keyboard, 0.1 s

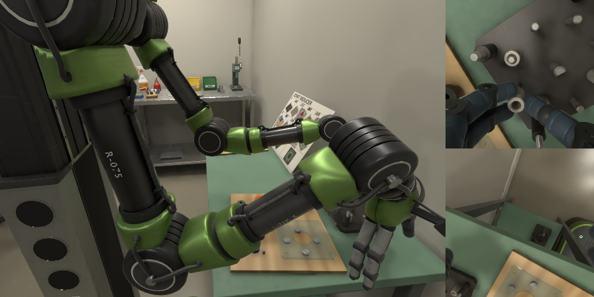R 279 344 306, 17 98 0, -84 15 -51, 126, tips 0 -75 146, 12 74 147, -12 74 147. L 350 451 596, -3 100 4, 84 5 -54, 6, tips 0 12 145, 12 -11 146, -12 -12 146. Base. Camera 515, -1 41 91, 100 3 0

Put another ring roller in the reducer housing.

L> f2 x6
